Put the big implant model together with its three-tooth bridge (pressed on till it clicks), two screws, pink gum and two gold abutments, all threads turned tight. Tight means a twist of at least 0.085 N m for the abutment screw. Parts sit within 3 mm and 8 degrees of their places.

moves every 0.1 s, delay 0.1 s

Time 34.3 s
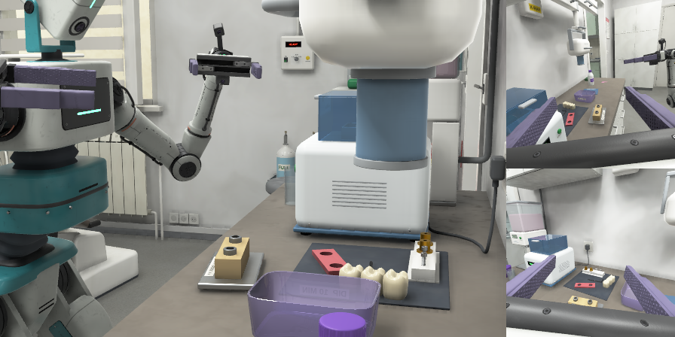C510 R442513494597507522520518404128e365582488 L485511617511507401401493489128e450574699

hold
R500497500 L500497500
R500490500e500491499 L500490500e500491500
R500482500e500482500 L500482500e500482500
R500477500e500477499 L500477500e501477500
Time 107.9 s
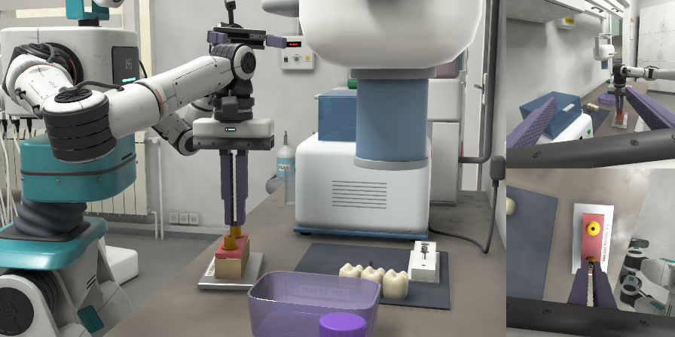C510 R491572524500600500404500526009e442524471 L500495632528507404404493472128e452558707

R500500500500510500500
hold
hold
R500500500500500500514
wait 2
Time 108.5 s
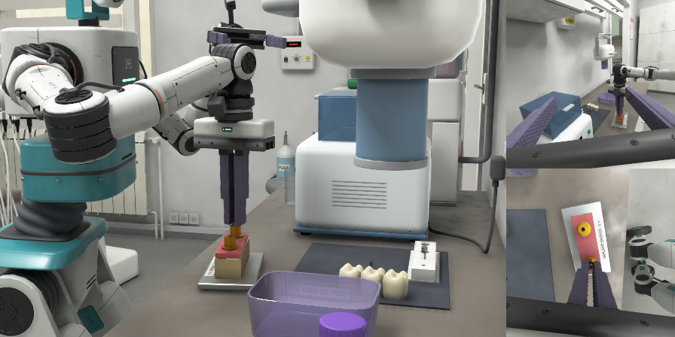C510 R491572524500600500409500542009e442525471 L500495632528507404404493472128e452558707

hold
R500499500
R500493500
R502486500500499500505e504489500
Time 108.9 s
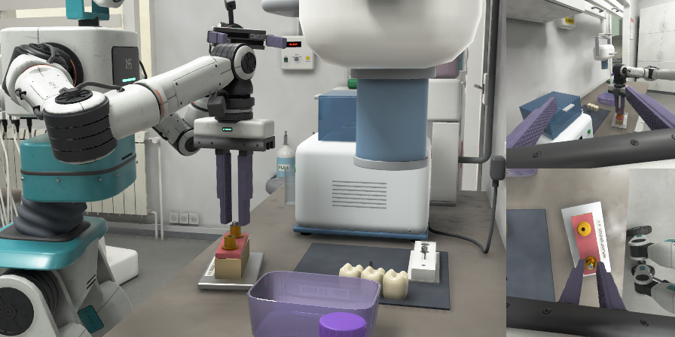C510 R491572524500600500409500542023e442525471 L500495632528507404404493472128e452558707

R513482498499492498500e507483501
R525482496498483496500e511486504
R538490495497473495500e516491508
R548500494496467494500e518498511
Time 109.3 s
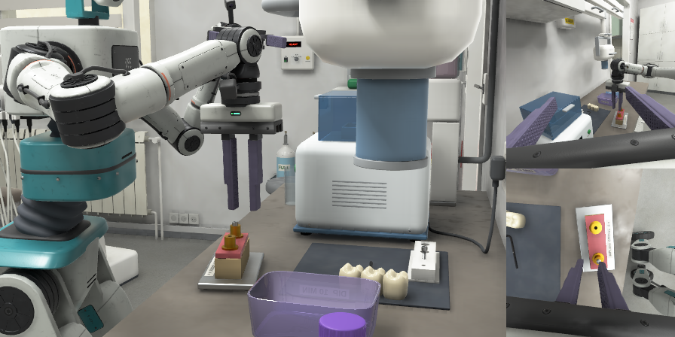C510 R497565523503600499405503530028e445519472 L500495632528507404404493472128e451558707

R552504494495465493500
R552505494494464493500
R553504493493464493500
R553504493492464493500
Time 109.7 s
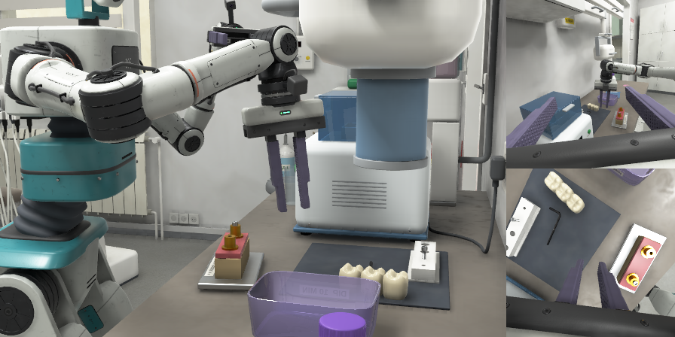C510 R519566521513599496403512477028e454519478 L500495632528507404404493472128e451558707

R553504493491465493500
R553504493490465493500
R553504493488465494500
R552504494487466494500
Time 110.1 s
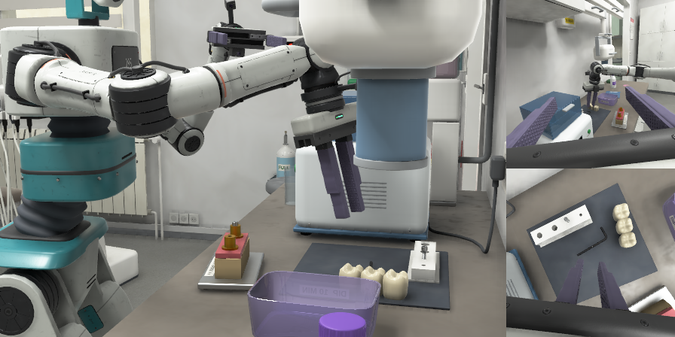C510 R542568518525597494431513429028e462518485 L500495632528507404404493472128e451558707

R547506494488469495500
R539509494490475495500
R527514496495485496500
R516517498498495498500
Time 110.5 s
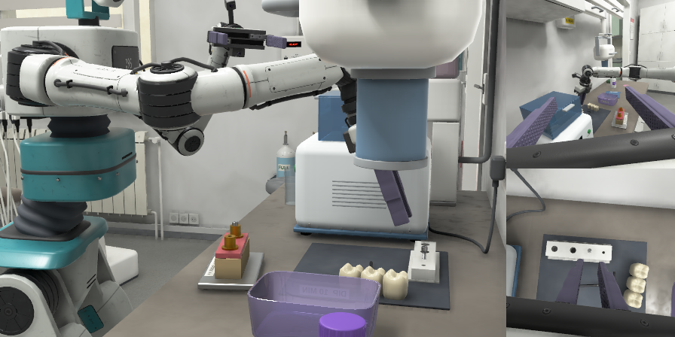C510 R563570515534593491471501404028e470517494 L500495632528507404404493472128e451558707

R508514498
R504508499
R501503500
hold
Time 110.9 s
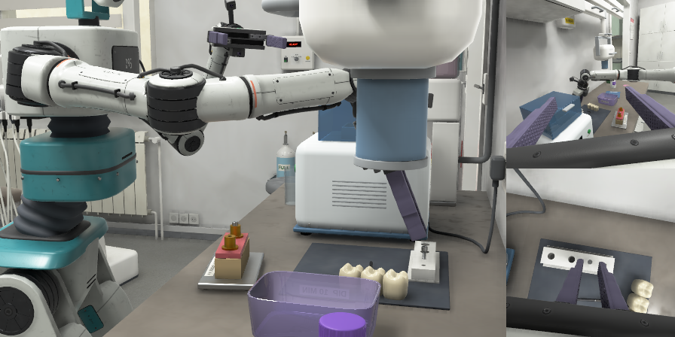C510 R567576514536593491475500403028e471519497 L500495632528507404404493472128e451558707

hold
hold
R502506499
R504512499
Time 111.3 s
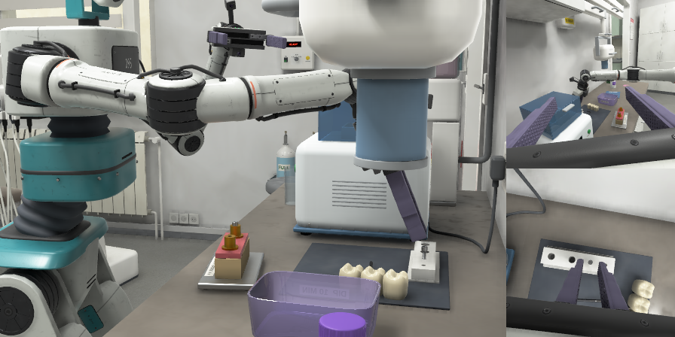C510 R567576514537593491475500403028e471519497 L500495632528507404404493472128e451558707

R505513499500500501500
R504510500
R502505500
hold
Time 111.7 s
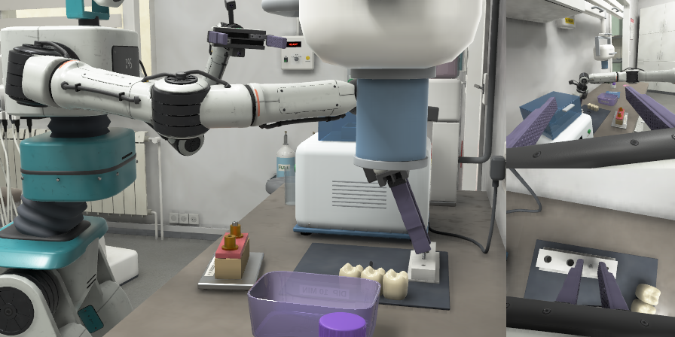C510 R569581514536593491475500403028e473521500 L500495632528507404404493472128e451558707

hold
R500500500500500500473
hold
hold
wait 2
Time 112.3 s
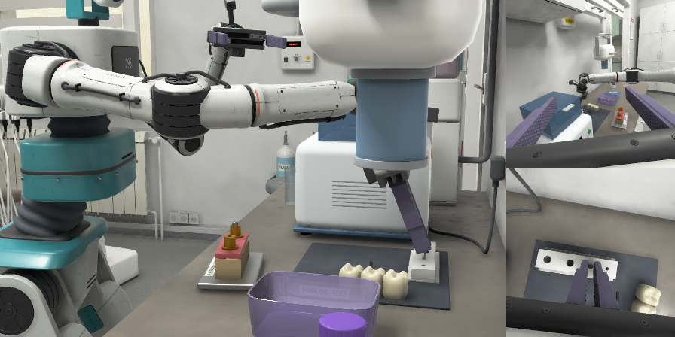C510 R569581514536593491475500403009e473521500 L500495632528507404404493472128e451558707

hold
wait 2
R500492500
R500483500
R500473500
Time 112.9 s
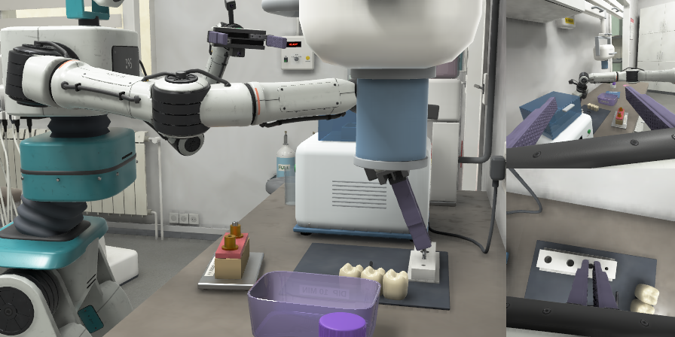C510 R569579514536593491475500403009e473520500 L500495632528507404404493472128e451558707

R498467500
R486463499
R471465497
R458477495
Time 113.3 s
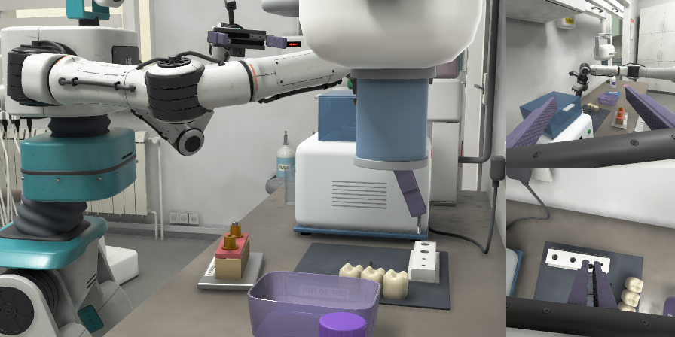C510 R565564514536593490475500403009e472515497 L501495632528507404404493472128e451558707

R449490495
R445498496
R444499496
R444499496
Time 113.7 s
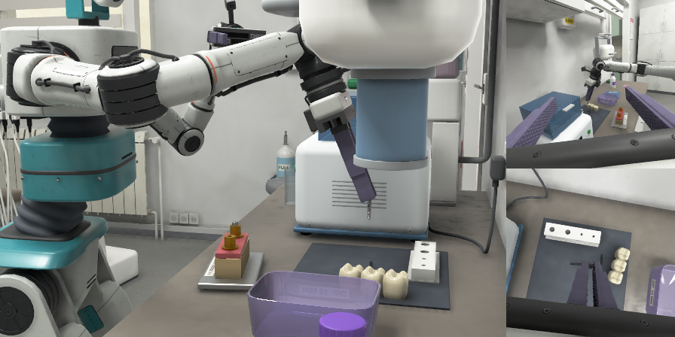C510 R543559511537592490475500403009e458514481 L500495632528507404404493472128e451558707

R444499496
R445499496
R445499496e459493479
R444499496
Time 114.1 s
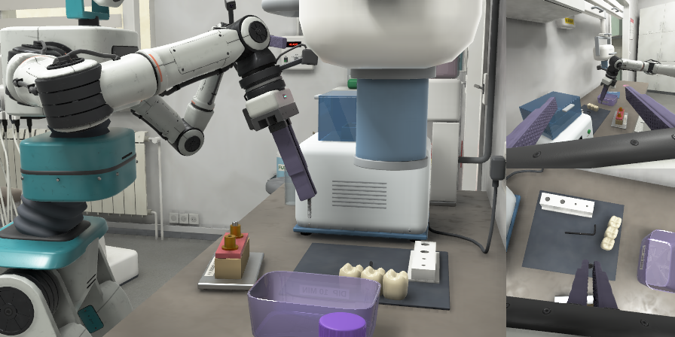C510 R518558510537592490475500403009e441514469 L500495632528507404404493472128e451558707

R445499496
R449500496
R456503496
R471511498
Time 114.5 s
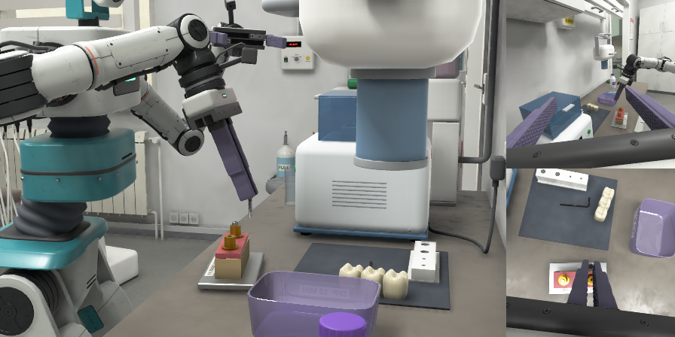C510 R495557508537593490475500403009e422511462 L500495632528507404404493472128e452558707

R485517500
R495514500
R499508500
hold
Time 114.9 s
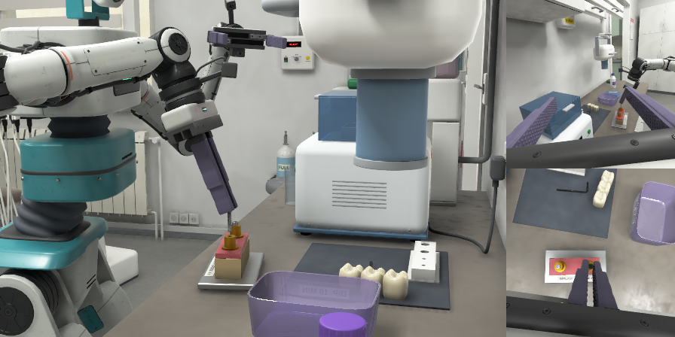C510 R489563507536593491475500403009e413511461 L500495632528507404404493472128e452558707

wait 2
R500501499
R501502499
R501504500499500501500
R500505500
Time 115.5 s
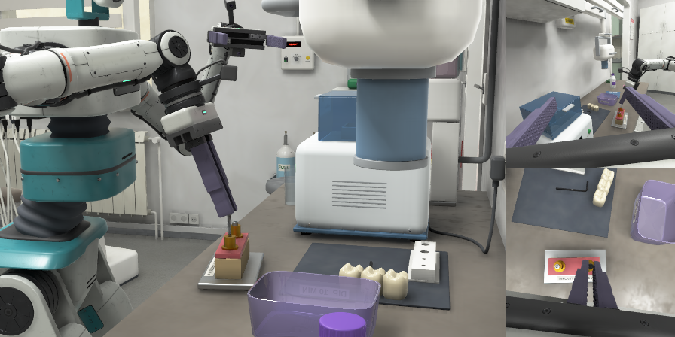C510 R490564507536593491475500403009e413511461 L500495632528507404404493472128e452558707

R500505500500500500500
R500505500
R500506500
R500506500
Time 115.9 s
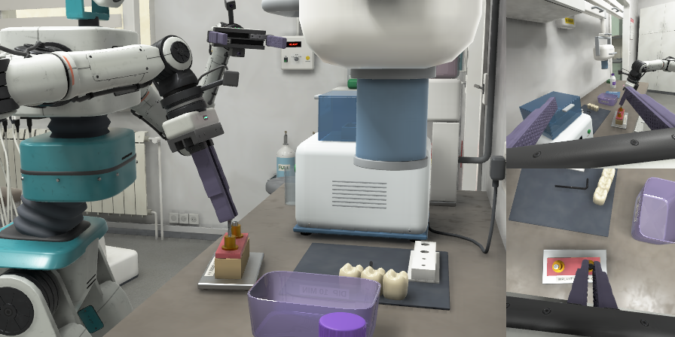C510 R490566507535593490475499403009e413511461 L500495632528507404404493472128e452558707

R500505500
R500505500
R500506500
R500506500
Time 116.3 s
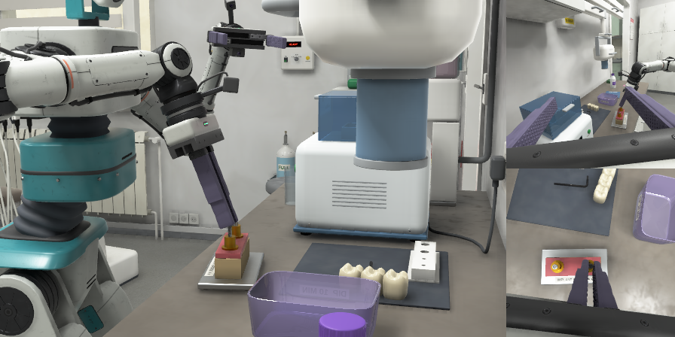C510 R490569507535593490475499403009e413512461 L500495632528507404404493472128e452558707

R500505500
R500505500
R500505500
R500503500
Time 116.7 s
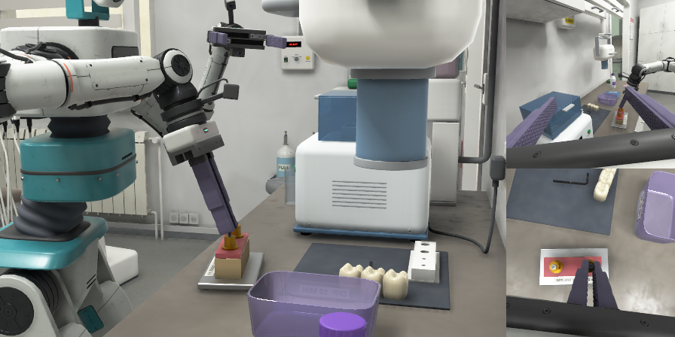C510 R490571507535593490475499403009e413512461 L500495632528507404404493472128e452558707

hold
hold
R500501500500500500515
hold
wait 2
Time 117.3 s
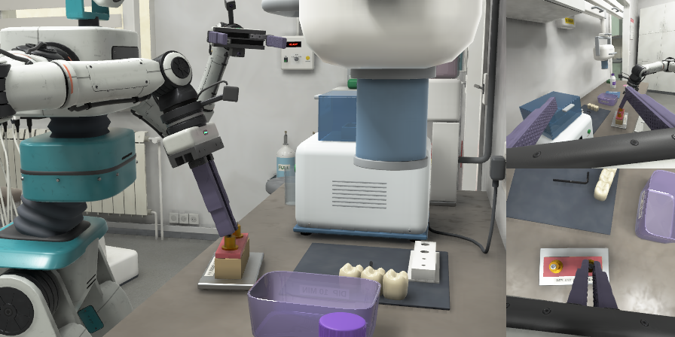C510 R490572507535593490475499403011e413512461 L500495632528507404404493472128e452558707

hold
hold
R500500500498494501500
R500500500494482504500
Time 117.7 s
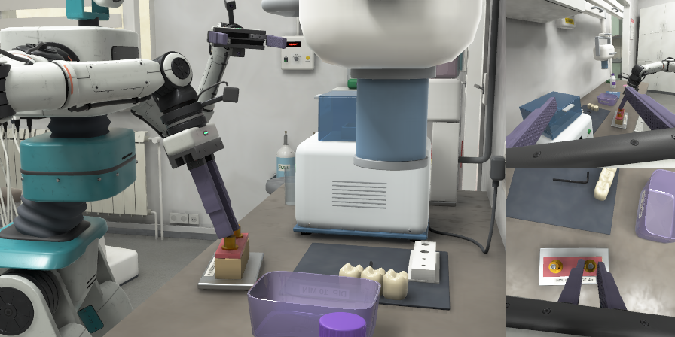C510 R490572507535593490476499403024e413512461 L500495632528507404404493472128e452558707

R500500500490470507500
R501500499488460508500
R500500499487455509500
R500499500488453509500
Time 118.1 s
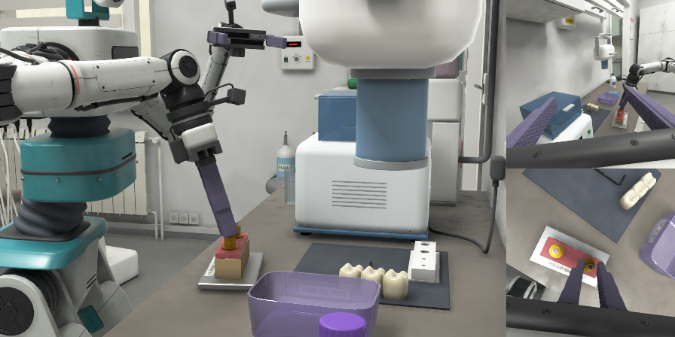C510 R490572507530595492527483405024e415513461 L500495632528507404404493472128e452558707

R500499500488452508500
R500500500489452508500
R500500500490452508500e508499501
R500500500491452508500
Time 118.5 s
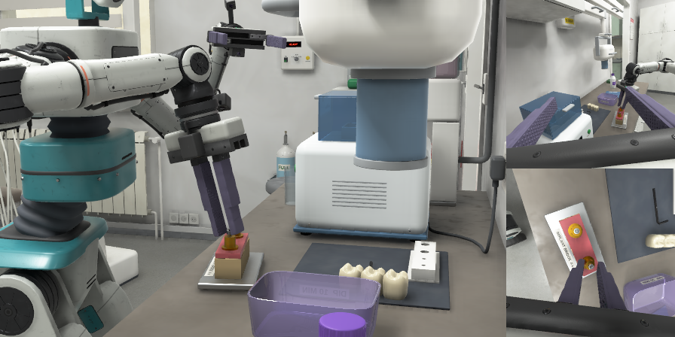C510 R490572507523597494585477452024e418513461 L500495632528507404404493472128e452558707

R500500500492451508500
R500500500493451507500
R500500500493451507500
R500500501494451507500e509499501
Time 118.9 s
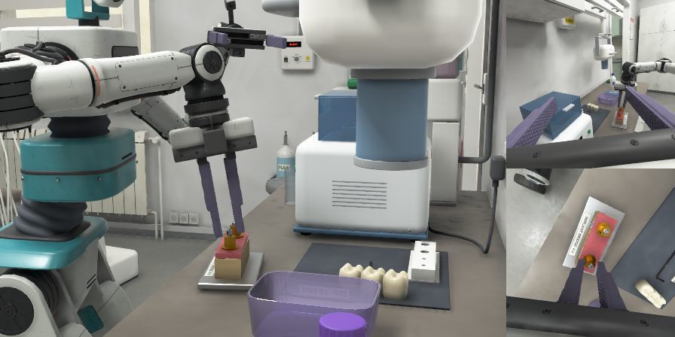C510 R490572507515599496596486525024e421513462 L500495632528507404404493472128e452558707

R501500500496451506500
R500500500497451506500
R499500500497451506500
R500500500498451506500
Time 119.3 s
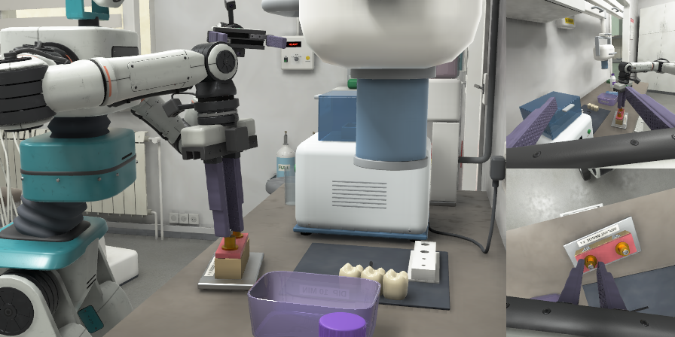C510 R490572507507600499553497585024e425513463 L500495632528507404404493472128e452558707

R500500500499454505500
R500500500500460504500
R500500500500471503500e505496501
R500500500500487501500
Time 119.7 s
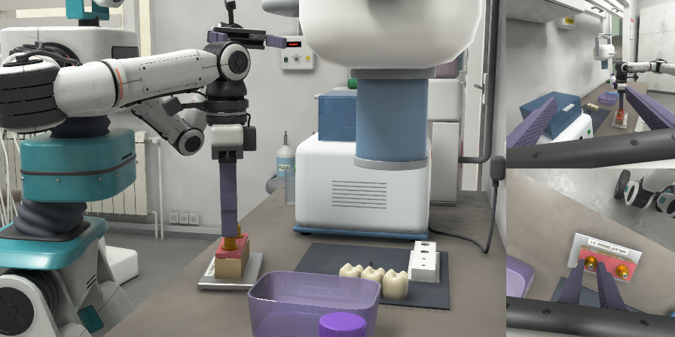C510 R490572507501600500491500600024e428514464 L500495632528507404404493472128e452558707

R500499500500497500500
hold
hold
R500500500500500500476
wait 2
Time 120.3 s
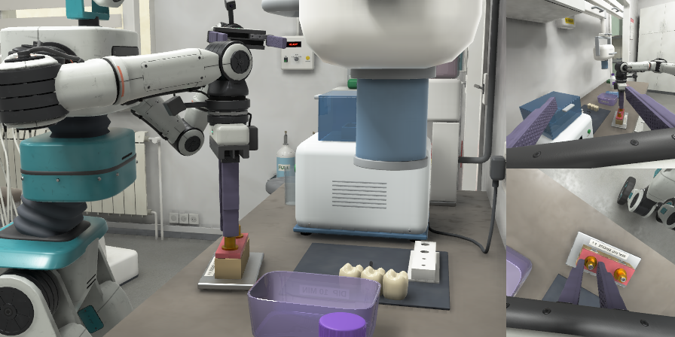C510 R490572507500600500484500599024e429513464 L500495632528507404404493472128e452558707

hold
hold
hold
R500501500500507500500
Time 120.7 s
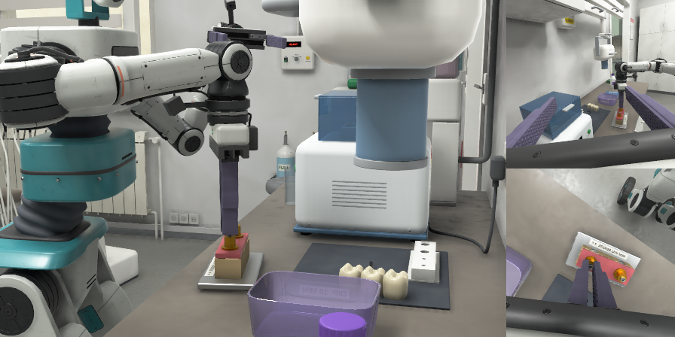C510 R490572507500600500484500599008e429513464 L500495632528507404404493472128e452558707

R500501500500522500500
R500501500500536500500
R500501500500546500500
R500501500500551500500
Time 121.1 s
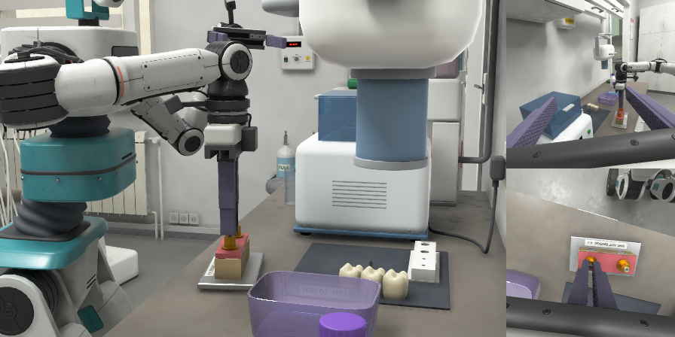C510 R490572507500600500524500597008e428513464 L500495632528507404404493472128e452558707

R500501499500553500500
R500501499500554500500
R500501499500554500500
R500501499500554500500
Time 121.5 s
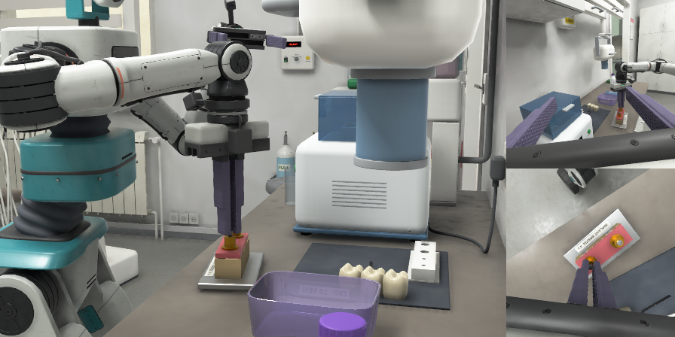C510 R490572507500600500587499549008e428514464 L500495632528507404404493472128e452558707

R500501499500554500500
R500501499500554500500e500498500
R500501499500554500500
R500501499500554500500
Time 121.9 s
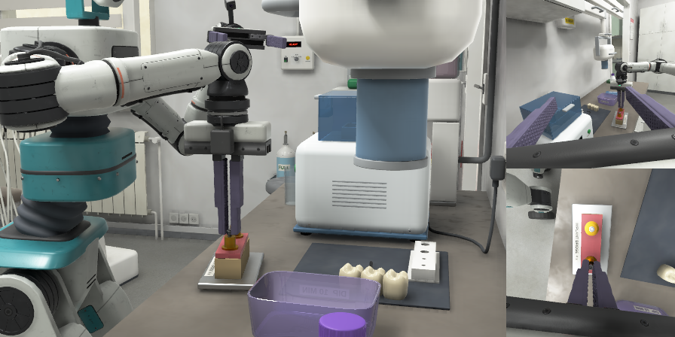C510 R490572507501600500595500469008e429514464 L500495632528507404404493472128e451558707

R499501499500554500500
R499501499500554500500
R499501499500554501500
R499501500500554501500e501498500
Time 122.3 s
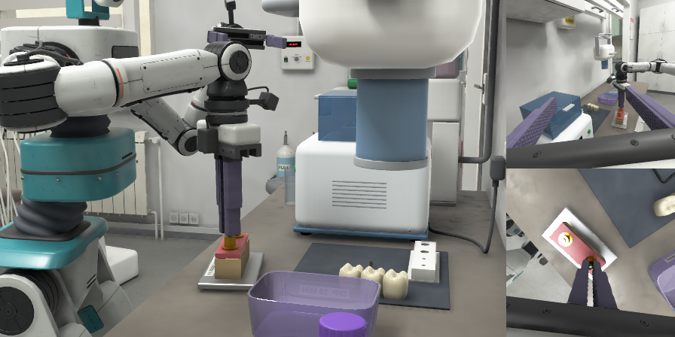C510 R490572507501600500541500409008e428514464 L500495632528507404404493472128e451558707

R499501500500554500500
R499501500500554500500
R499501500500554501500
R499501500500553501500
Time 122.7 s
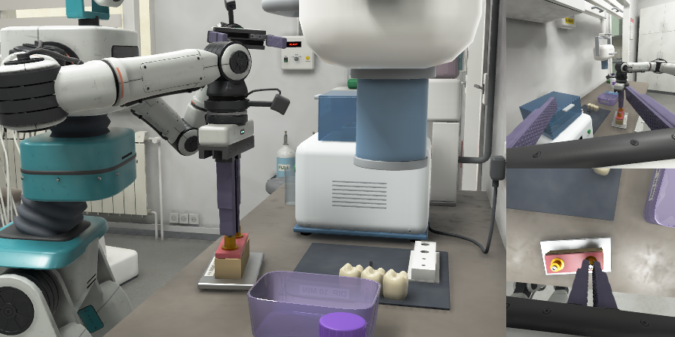C510 R490572507501600500460500408008e428514464 L500495632528507404404493472128e451558707

R499500500500553500500
R499500500500554500500e499497499
R499501500500554500500
R499500500500554500500
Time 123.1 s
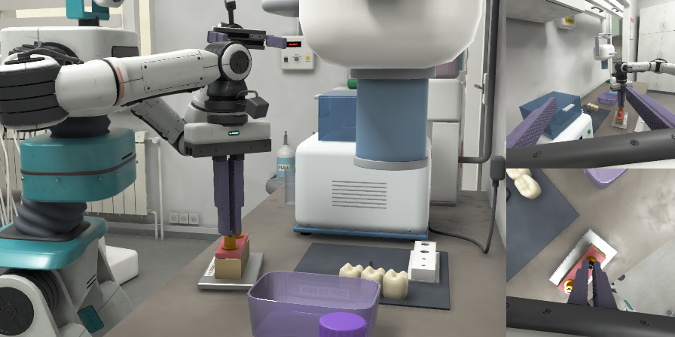C510 R490572507501600500406501467008e428513464 L500495632528507404404493472128e452558707

R500500500500554500500
R500500500501550500500
R500500500501543500500
R500500500500531500500
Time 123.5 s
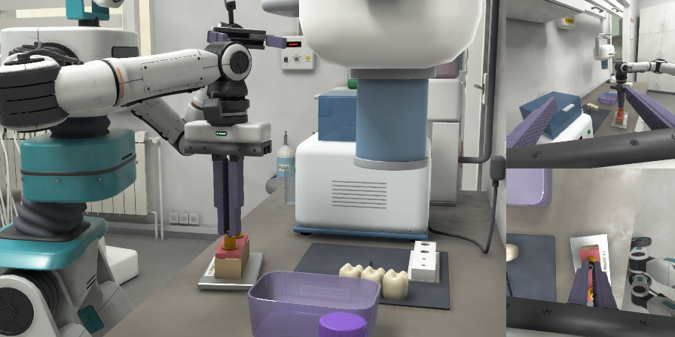C510 R490572507501600500410500543008e428514464 L500495632528507404404493472128e452558707

R500500500500515500500
hold
hold
R500500500500500500511
hold
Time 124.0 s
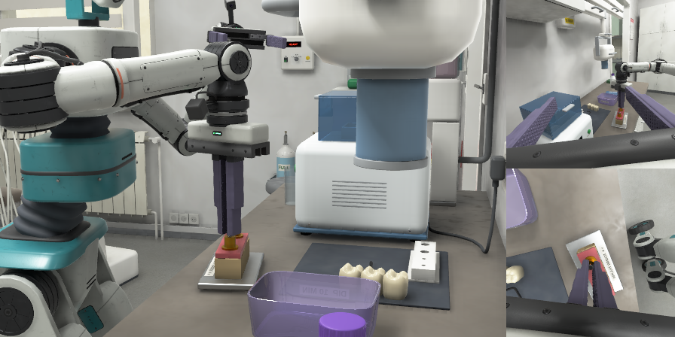C510 R490572507501600500420500561008e428514464 L500495632528507404404493472128e452558707

hold
hold
R500500500500498500500
R500500500500486500500
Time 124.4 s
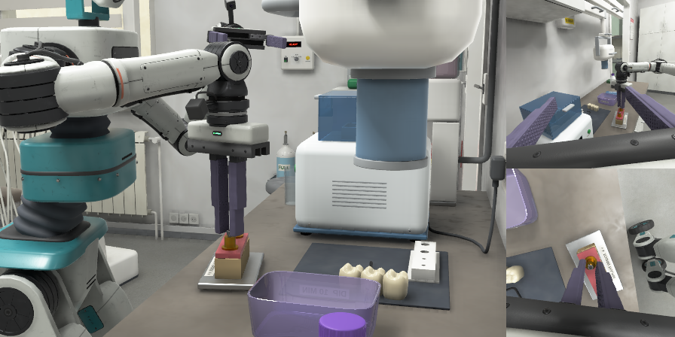C510 R490572507501600500421500561019e428514464 L500495632528507404404493472128e452558707

R500500500500472500500
R500500500500460500500
R500500500500452500500e502497501
R500500500500448500500
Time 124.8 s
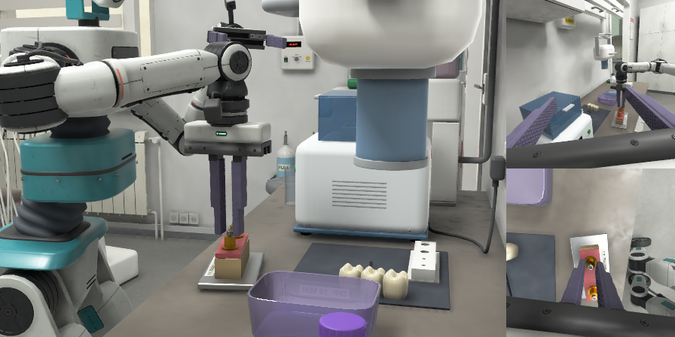C510 R490572507500600500403500526019e428514464 L500495632528507404404493472128e452558707

R500500500500448500500
R500501500500448500500
R500500500500448500500
R500500500500448500500
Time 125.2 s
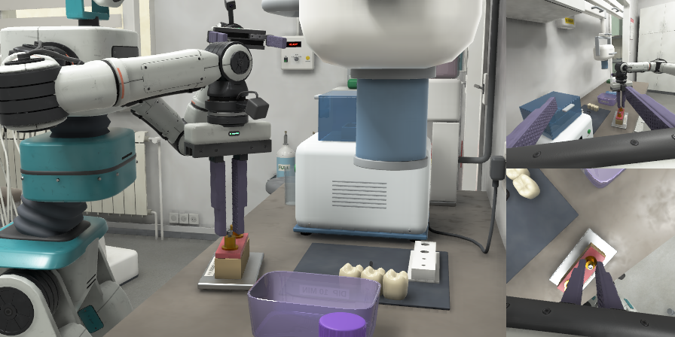C510 R490572507500600500414500449019e429514464 L500495632528507404404493472128e452558707

R500500500500448500500
R500500500500448500500e499497499
R500500500500447499500
R500500500500447500500
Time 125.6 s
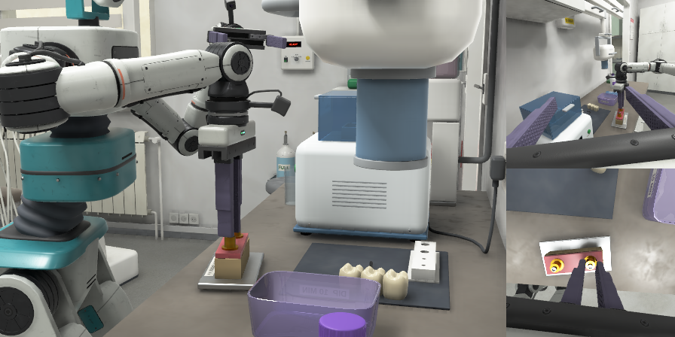C510 R490572507500600500477500403019e429514464 L500495632528507404404493472128e452558707

R500500500500448500500
R500500500500448500500
R500500500500448500500
R500500500500448500500
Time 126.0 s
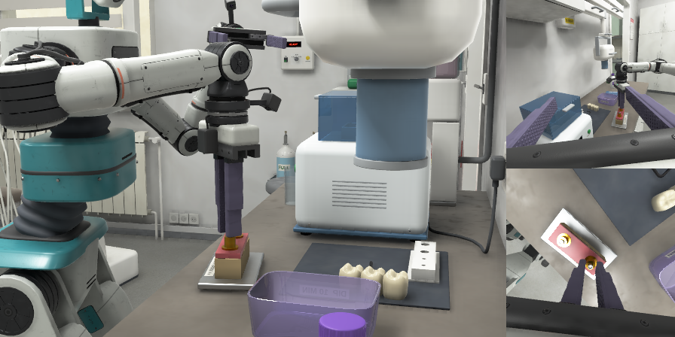C510 R490572507500600500554500416019e429514464 L500495632528507404404493472128e452558707

R500500500500448500500
R500500500500448500500e500498500
R500500500500448500500
R500500500500448500500
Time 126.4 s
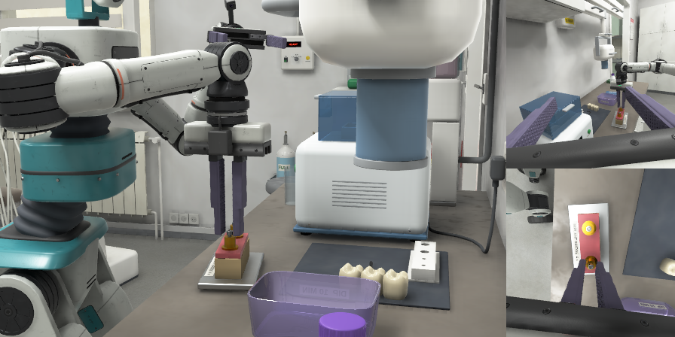C510 R490572507500600500598500480019e428514464 L500495632528507404404493472128e451558707

R500500500500448500500
R500500500500448500500
R500500500500448500500
R500500500500448500500e501496500
